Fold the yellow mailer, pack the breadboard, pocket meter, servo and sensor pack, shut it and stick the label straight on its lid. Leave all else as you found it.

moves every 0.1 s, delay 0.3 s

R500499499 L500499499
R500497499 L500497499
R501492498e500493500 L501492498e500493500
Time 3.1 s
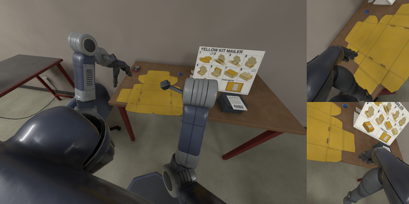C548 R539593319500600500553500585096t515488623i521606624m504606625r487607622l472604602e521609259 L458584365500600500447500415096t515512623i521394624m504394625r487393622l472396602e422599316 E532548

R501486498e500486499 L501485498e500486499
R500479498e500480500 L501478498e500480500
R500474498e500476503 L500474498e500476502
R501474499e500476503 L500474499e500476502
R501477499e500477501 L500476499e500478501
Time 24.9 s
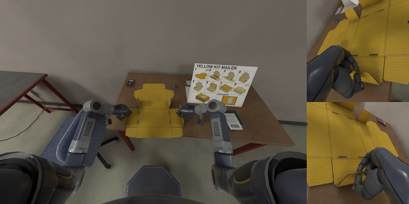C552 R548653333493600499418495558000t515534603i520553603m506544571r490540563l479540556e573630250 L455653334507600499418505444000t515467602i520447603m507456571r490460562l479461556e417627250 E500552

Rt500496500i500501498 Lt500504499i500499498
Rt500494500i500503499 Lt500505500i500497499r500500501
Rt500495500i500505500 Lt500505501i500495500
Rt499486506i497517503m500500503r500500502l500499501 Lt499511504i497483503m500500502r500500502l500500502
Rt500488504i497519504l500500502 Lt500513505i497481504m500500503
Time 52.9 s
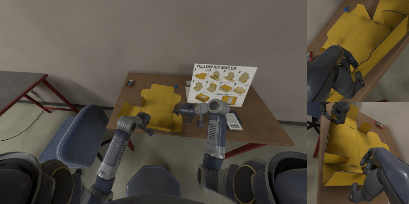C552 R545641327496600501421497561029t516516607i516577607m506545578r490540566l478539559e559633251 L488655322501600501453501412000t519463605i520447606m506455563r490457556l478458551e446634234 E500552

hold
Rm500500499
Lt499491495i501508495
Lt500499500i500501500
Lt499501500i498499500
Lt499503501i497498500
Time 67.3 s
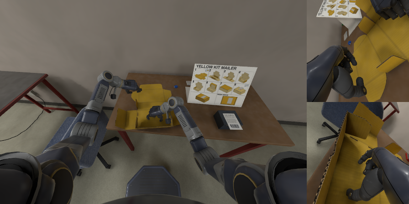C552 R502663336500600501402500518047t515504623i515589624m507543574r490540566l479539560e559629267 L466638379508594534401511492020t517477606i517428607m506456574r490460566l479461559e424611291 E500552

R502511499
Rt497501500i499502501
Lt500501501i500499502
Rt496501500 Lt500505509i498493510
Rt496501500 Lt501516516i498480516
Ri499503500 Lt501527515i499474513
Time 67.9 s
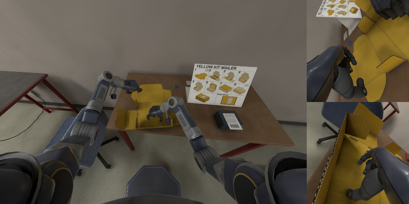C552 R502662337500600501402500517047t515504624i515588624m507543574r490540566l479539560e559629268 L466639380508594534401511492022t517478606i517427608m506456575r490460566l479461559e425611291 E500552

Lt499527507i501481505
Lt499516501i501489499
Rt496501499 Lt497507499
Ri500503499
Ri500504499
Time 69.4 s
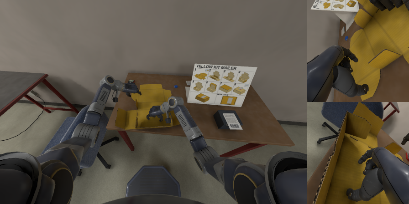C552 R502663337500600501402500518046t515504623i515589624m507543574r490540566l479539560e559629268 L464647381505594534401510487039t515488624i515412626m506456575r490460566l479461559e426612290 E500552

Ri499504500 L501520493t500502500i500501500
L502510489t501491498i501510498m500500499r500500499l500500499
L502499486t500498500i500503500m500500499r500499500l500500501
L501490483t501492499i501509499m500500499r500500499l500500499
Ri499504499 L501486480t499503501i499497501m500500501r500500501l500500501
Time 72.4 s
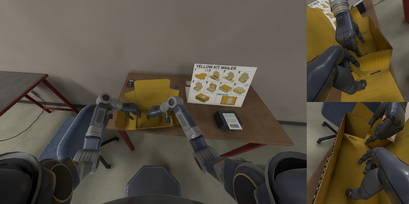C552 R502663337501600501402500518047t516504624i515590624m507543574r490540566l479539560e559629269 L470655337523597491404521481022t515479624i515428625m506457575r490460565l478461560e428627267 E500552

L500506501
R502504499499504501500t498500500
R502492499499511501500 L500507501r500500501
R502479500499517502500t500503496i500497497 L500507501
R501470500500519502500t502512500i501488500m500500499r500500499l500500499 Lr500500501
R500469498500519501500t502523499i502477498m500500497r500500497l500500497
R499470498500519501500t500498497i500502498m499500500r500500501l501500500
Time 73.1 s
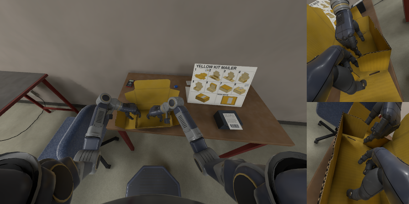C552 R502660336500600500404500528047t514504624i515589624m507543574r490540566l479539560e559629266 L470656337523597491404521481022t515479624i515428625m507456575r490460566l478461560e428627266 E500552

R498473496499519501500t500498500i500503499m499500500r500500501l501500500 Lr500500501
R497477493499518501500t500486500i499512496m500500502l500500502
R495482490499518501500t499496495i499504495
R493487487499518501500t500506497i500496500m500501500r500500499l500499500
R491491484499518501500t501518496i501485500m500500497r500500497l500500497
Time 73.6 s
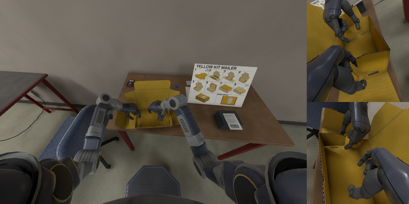C552 R502644335497600499420498560034t515513622i516581622m506543573r490540566l479539559e558630263 L470656337523597491404521481022t515479624i515428625m507456575r490460566l478461560e428627266 E500552

R490494482499519501500t500500494i500499495m500500501r500500501l501500500
R490496480499519501500t499494493i499505493m500500501l500500501
R489497479500518500500t499492494i499506493r500500502
R489499480500518500500t500501496i500500498
R490501483499519501500t501507499i501493498m500500498r500500498l500500499
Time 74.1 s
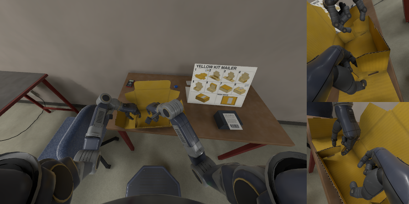C552 R497638327495600499446498584027t516517616i516577616m506543574r490540565l479539559e555632258 L470656337523597491404521481022t515479624i515428625m507456575r490460566l478461560e428627266 E500552

R493512488499515501500t501501497i501500498m500500501r499500500l501500500
R495530493499508501500t500503498i500497499m500500499r500500499l501500500
R496534499t500507498i501494499m500500497r500500497l500501498
R498520507500501500500t500510497i501490497l501500497
R499507512t500495499i500505499m500500502r500500502l500500501
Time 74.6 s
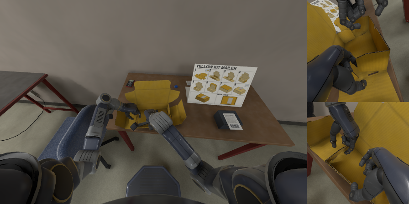C552 R492642319493600500474498597029t516517610i516577610m506544574r490540565l479539559e553633253 L470656337523597491404521481022t515479624i515428625m507456575r490460566l478461560e428627266 E500552

R499502513i499509500r500500502l500500502 Lr501500500
R500501513t500491501r500500502l500500502
R500501514t500496501r500500501l500500501
R499500510
R500499504t499500500
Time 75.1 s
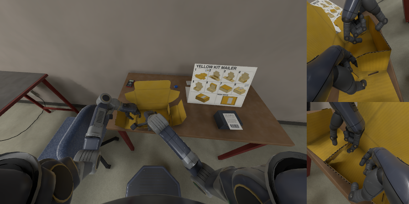C552 R491649323493600499475499597030t516515608i516578609m506544574r490540565l479539559e554633251 L470656337523597491404521481022t515479624i515428625m507456575r490460566l478461560e428627266 E500552

Rt500501500
Rt500501500 Lr499500500
hold
R500500500 L500504499497500500500t501494500i500505500
R500500501 L500503499494501500500
R500500501 L500503499493501500500t500495500i500505500
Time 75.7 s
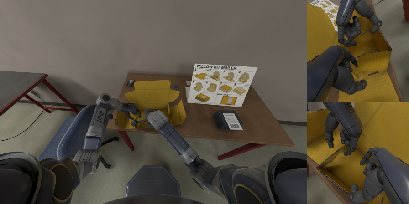C552 R491649327493600500475499597032t516514608i516579609m506544574r490540566l479539560e553633254 L470656337523597491404521481022t515479624i515428625m507456575r490460566l478461560e428627266 E500552

Lt500496500i500505500
Lt500496500i500505500
Lt500496500i500506500
Lt499496500i500506500
Lt499495500i500506500
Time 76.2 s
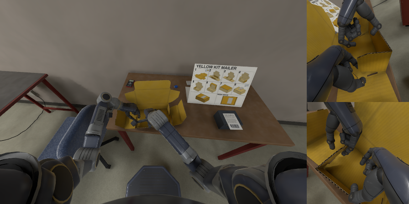C552 R491650327493600500475499597032t516514608i516579609m506544574r490540566l479539560e553633254 L470656336523596486404521481011t515472625i515435626m507456575r490460566l478461560e428626268 E500552

Lt500495500i501506500
Lt500495500i501506500
Lt500495500i501506500
Lt500495500i500505499
R500500500 Lt500495500
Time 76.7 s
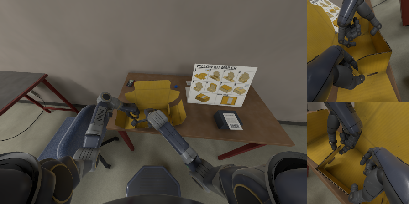C552 R491650327493600500475499597032t516514608i516579609m506544574r490540566l479539560e553633254 L470656336523596486404521481000t515465625i516444626m507456575r490460566l478461560e428626268 E500552

Lt502486495i503514495m500500498r500500499l501500498
Lt503472486i505526487m500500497r500500497l501500497
Lt505462478i507535478m500500497
Lt505462479m500500497r501500497l501500497
Li507535478m500500497r501500497
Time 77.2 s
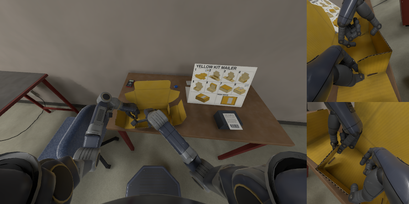C552 R491650327493600500475499597032t516514609i516579609m506544574r490540566l479539560e553633255 L470656336523596486404521481000t515462625i518449625m507456573r489460565l479461559e428626268 E500552

R500499499500499500500 Lm500500497l501500498
R502487495502494502500 Lm500500497r500500497l500500498
R505473491504487504500
R509467490505483505500 Lm500500497r500499497l500499498
R514468492505482506500
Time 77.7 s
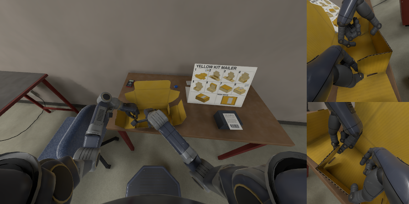C552 R491649327493600500474498596032t516514609i516579609m506544574r490540566l479539560e553633254 L470656336523596485404520481000t515460624i517450625m507456568r491460560l479461555e428626268 E500552

R525473498504482506500 L500502499t506464480m500500497l500499498
R535479504504482506500t500502498i500498498 Lm500499498r499499499
R541482507505482506500t500503499i500497499 L501501499
R543484508505482505500t500501499i500499499 L501500499
R543483508504482505500 L500499499m500499499r500498499l500499499
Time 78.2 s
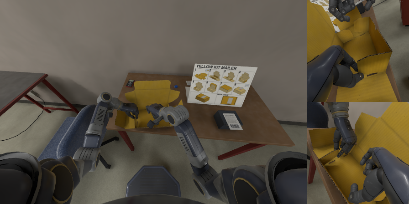C552 R499633324482598505446486583032t516514608i516579609m506544574r490540566l479539560e555633249 L470656336523596485404520481000t515460624i517450625m507456564r491459557l479459552e428626268 E500552

R543484508504482506500t500501499i500498500
R543486509505482506500t500501500e518494524 Lt506465481i507534480
R543490510505482506500t501506499i501493498m500500498r500500498l500500498 Lt505472487i505527486
R545496512504482505500t500501500i500499500m500500501r500501500l501500500 Lt506470485i506529484
R546502515504482505500m500500501r500500501 Lt506467483i507533481
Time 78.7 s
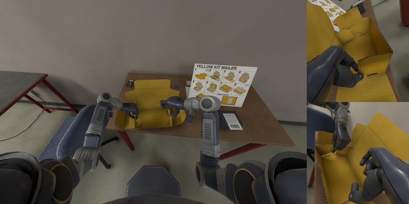C552 R522624329470595506424472559028t516517607i516576608m506544574r490540566l479539560e558633254 L470656336523596484404520481000t515460624i517449625m507455563r490457556l478458551e428626268 E500552

R547510519504482506500m500500501r500500501l500500501 Lt505470485i506530484
R547515521505482506500i500501500e529480527 Lt506467482i507532481
R545517521505483505500e536475525 Lt507464480i508536478
R542517519504485504500e540470523
R528512512502490502500e529477515
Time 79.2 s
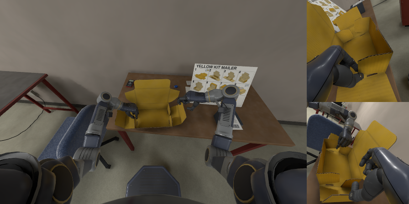C552 R546625337458591501413459528025t516518607i516575608m506544574r490540566l479539560e570626268 L470656336523596484404520481000t515460624i517449625m507454563r490457556l478458551e427626268 E500552

R511505504
hold
hold
hold
hold
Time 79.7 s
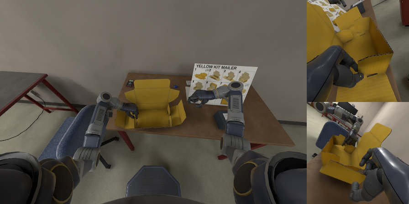C552 R561631344453588497412454509026t516518607i516575607m506544574r490540566l478539560e585615277 L469656336523596485404520481000t515460624i517449625m507454563r490457556l478458551e427626267 E500552

R499500499
hold
R498499499
hold
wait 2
Rt501499502i499502504
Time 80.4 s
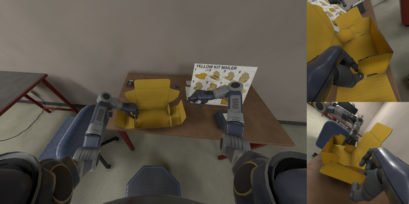C552 R560631344454589497412454509026t516518607i516575607m506544574r490540566l479539560e585615277 L470656336523596484404520481000t515460624i517449625m507454563r490456556l478458551e427626268 E500552

Rt501493511i498510513
Rt501483516i498522516
Rt497474513i500522511
Rt500478505i501516502
Rt499488500i501507499
Rt500496499
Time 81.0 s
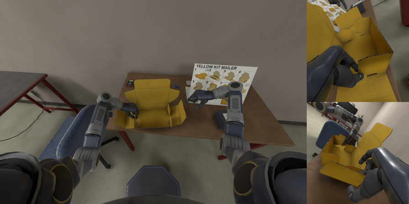C552 R560631344454589497412454509048t517506621i514594624m506544574r490540566l479539560e585615277 L470656336523596484404520481000t515460624i517449625m507454563r490456556l478458551e427626268 E500552

hold
R499499498t499502501i500501500 Lt506468484i506531483
R489494494499506498500e499508488 Lt502486495i502514495
R476488488497513496500t500504501i500498501e494517476 L500501499t500501500i500499500
R467484483496516496500t500509502i500493502m500500499r500500499e487520474 L500502499t500502500i500498500
R465484483496516496500t500502500i500499500m500499500r499500500 L500504498t500502499i500497500
R466486484496517495500t500502501i500499501m500499500 L500505498t500502500i499493501
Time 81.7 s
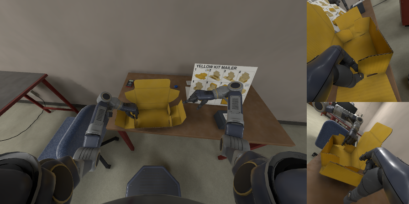C552 R559630343455589498411455513069t515490624i515603625m506544574r490540566l479539560e585617275 L470656336523596484404520481000t515461624i517449625m507454563r490456556l478458551e427626267 E500552

R466489485495517495500t500513503i500488502m500500498r500500498l500500498 L500506499t501508499i498485499m500501504r500502504l501502502
R466493486495516496500t500502500i500499499m500501500r501500500l501500500 Lt501515500i498477499m500502507l501502506
R466498486496516496500i500501499 Lt501510500i499482499m500503505r500502509
R466503487496517495500i500503498r500500501 Lt500504500i500494500m500501504l500500509
R466506488495517495500t500501499i500498500 Lt500499500i500502500m500500505r500501506l500500507
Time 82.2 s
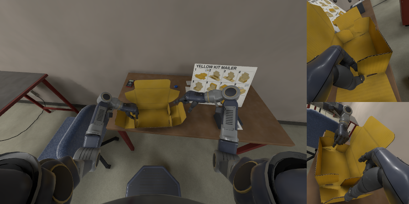C552 R541623336464593504417466543055t515498626i515595627m506543574r490540565l478539559e576627263 L470656336523596485404520481003t514467624i516444627m507455564r490457556l478459551e428626268 E500552

R466509488495516495500i500496500 Lr500500507l500500504
R465511488496516495500t500505500i500496500 Lr500500506
R465512488496517495500 Lr500500504
R466512488496517495500t500505500i500497500 Lr500500503l500500499
R466512489496517495500t500503500i500496500 Lm500499501r500499501l500500498
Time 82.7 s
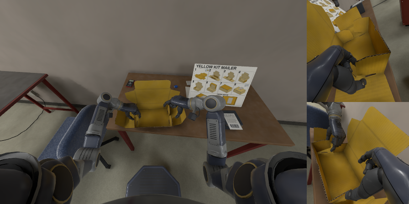C552 R523625329474596505432478570053t515500625i515592626m506544574r490540566l479539560e565632253 L470656336523596486404521481018t515476624i515430625m507457573r490460567l479461561e428626268 E500552

R466512489496517495500t500505500
R466512489495517495500t500503500i500497500 Lr500500499
R467512489495517495500t500505500i500496500
R470516491497515496500t500503500 Lr501501499
R475523494497513496500t500503500i500496500 Lr501501499
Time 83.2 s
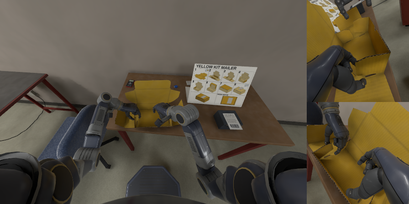C552 R504632323485599504456490589044t515505625i515586626m506544574r490540566l479539560e559633250 L470656336523596486404521481018t515476624i515430625m507456574r490459571l478461560e428626268 E500552

R484530499498508498500t500502500i500496500 Lr501501498
R493533505t500503500 Lr501501498
R499525508t500503500 Lr501501497
R501510511500500500500t500499500i500499500 Lr501501497
R500502513t501507499i501491499m500500498r500500499l500500499e503497514 Lr500500497
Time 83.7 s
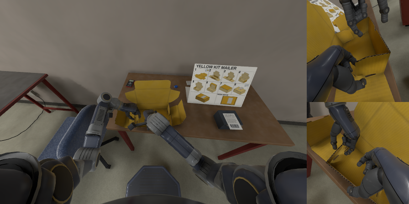C552 R490643319493600500478498598036t515510625i515581626m506544574r490540566l479539560e557632257 L470656336523596486404521481018t515476624i515430625m507456574r490460569l478461560e428626268 E500552

R499500513t500501500i500500499m500499500r500500501l499500500
R500500513t500502500i500503500m500500501r500500501l500500501
R500500512m500500501l500500501 Ll501500500
R500499508
hold
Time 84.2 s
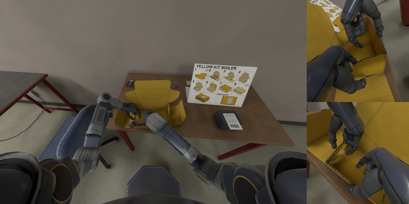C552 R490649325493600500479498598029t515514624i516574625m506544573r490540566l479539559e558632259 L470656336523596486404521481018t515476624i515430625m507456574r490460565l479461559e428626268 E500552

R500500501t500504500 L500504498m499500500r500500501l500500501
Rt500505500
Rt500506499 Lm499501500
Rt500507499 Lr499499500
Rt500508499 L501504498500500501500
L501504499506500501500
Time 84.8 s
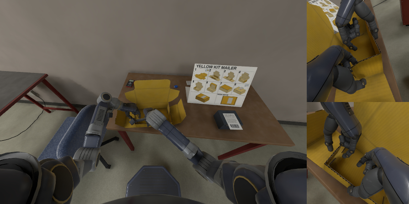C552 R489649328493600500479498598036t515510625i515579625m506544574r490540567l478539560e558631262 L470656337523596486404521481018t515476624i515430625m506456574r490460566l479461560e428626268 E500552

Rt502508500 L501503500513500501500r500500501
L500502500517500501500m501500500
R500498499 L500501500518500501500
L500500500518500501500m501499501
L500499501517500502500
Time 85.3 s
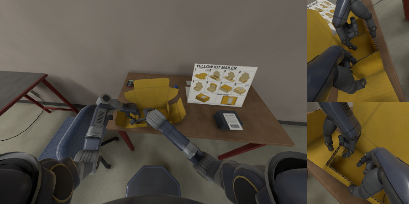C552 R490650328493600500479499598032t514514624i515579625m506544574r490540567l478539560e558631261 L470657337523597496404522483017t515476624i515431625m506457574r490460566l479461560e429628264 E500552

Rt501501500 L500499501510500501500
Rt501500500
Rt501499500 L500499500501500500500m499500500
Rt501498500
Rt500498500
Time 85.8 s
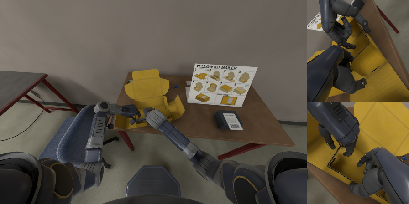C552 R489649328493600500479498598028t515518624i515579625m506544574r490540567l478539560e558631261 L470657339521595524403524490018t515476624i515431625m507456575r490460566l479461560e434632254 E500552

Rt499498500
Rt499498500
hold
hold
hold
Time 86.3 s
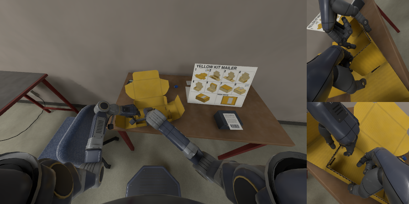C552 R489649328493600500479498598031t516516624i515579625m506544574r490540567l478539560e558631261 L470657339521595525403524490018t515476624i515431625m506456575r490460566l479461560e434632254 E500552

R501500498501500500500t500501500i500499500 L501500499499500500500
R501502496507500500500t500504500i500497500r500500499 L501499498493500499500
R501503494514500501500t501514498i501487498m500500498r500500497l500500498 L501498497487500498500
R502503492517500501500t501525495i502476495m500500497l501500497 L500498496484500497500
R502503492518499501500t502527493i503474493m500500497r500500497 L500498496483500497500
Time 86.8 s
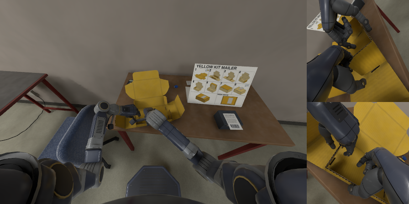C552 R490649328493600501479498598032t515514624i515579625m506544574r490540567l478539560e558631261 L470657339521595524403524490018t515476624i515431625m506456575r490460566l479461560e434632254 E500552

R501503493518499501500t502526491i503478491m500500497r500500497l501501497 L501497497483500497500
R501504492517499501500t502515495i502489496m500500497r500500497 L501498497485500497500e490491517
R502505491511500501500t502514494i502488495m500500497r500500497l500500498 L500498498491500498500
R503506490i501488494m500500497r500500497l500500498 L500499499
R502504493t502521491i502479490m500500497l500500498
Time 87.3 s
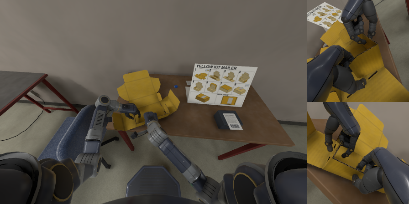C552 R490651326491595530478469593000t516540619i518553620m506544570r490540562l479539557e555634235 L470656337526597496405525483018t515476624i515431625m506456575r490460566l479461560e429628263 E500552

Rm500500497r500501497l500501498 L501500499500500500500
Rt504523490i505477489m500500497l500501498
Rt504526488i505476487m500501498 Lt500496500i500503500
Rm500501498r499501499l500501499 Li500504500
R501499499t505528487i506474486l500501499 Lt500496500i500504500
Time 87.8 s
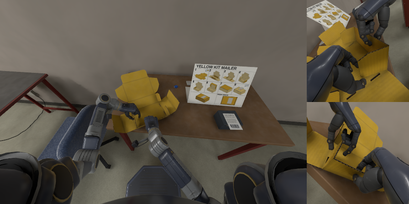C552 R491653323490592539478460589000t515541620i517553621m506544565r490540558l479540553e553632222 L470656336527595488405525481018t515476624i515431625m506456575r490460566l479461560e428627266 E500552

Lt500496500i500504500
Rt505527486i506474485r500502499 Lt500496500i500504500
Lt500496500i500504500
Lt500496500i500505500
Lt500496500i501505500
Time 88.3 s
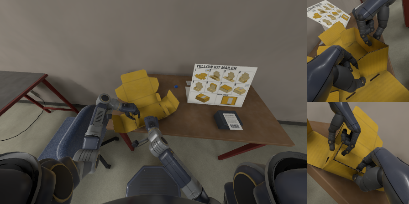C552 R491653323490592538478460589000t515541622i517552623m506545562r490541556l478542551e553632222 L470656336527595488405525481011t515471624i515435625m506456575r490460566l479461560e428627266 E500552

Lt500496500i501505500
Lt500496500i501505500
Lt500496500i500505500
Lt500495500i500505500
Lt499495500i500504500
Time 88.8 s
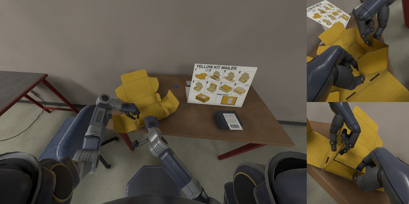C552 R491653323490592538478460589000t515541622i517552623m506545562r490543556l478542551e553632222 L470656336527595488405525481002t515466624i516442626m506456575r490460566l479461560e428627266 E500552

Lt500494498i501507497m500500499r500500499l500500499
Lt502480491i504522490m500500497r500500497l500500497
Lt503473487i505526486l501500497
Lt503469485i505526485m500500497r500500497
R498500496500503500500 L501499499500503500500t504468483i506529482m500500497r500500497l501499497
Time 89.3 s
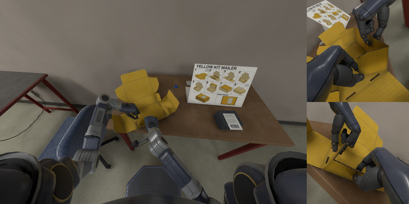C552 R491653323490592538478460589000t515541622i517552623m506545562r490543556l478542551e553632222 L470656336527595488405525481000t515463625i516447626m506456574r490460566l479461560e428627266 E500552

R496500494500506500500 L500499499500506500500t505466481i507533479m500500497
R496500494500507500500 L500499499500508500500m500500497r500500497l500500498
R496500493500508500500 L500499499500508499500m500500497r500499497l500500498
R496500493499508500500 L501499499500508499500t504468482m500500497l500500498
R497500494500507500500 L501499499500507500500m500500497r500499497l500499498
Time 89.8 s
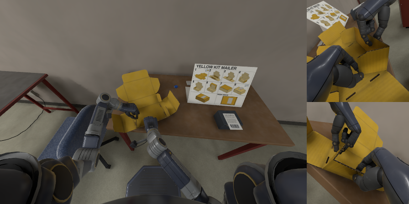C552 R490653322492592539482460590000t515541622i517552623m506545562r490543556l478542551e553632223 L470656336526596487404524485000t516459623i517448625m506456569r490460561l479460555e427626268 E500552

R499500496500505500500
L501499499500502500500m500499498r500499498l500499498
hold
L500499499501500500500
Lm500500499r499498499l500499500
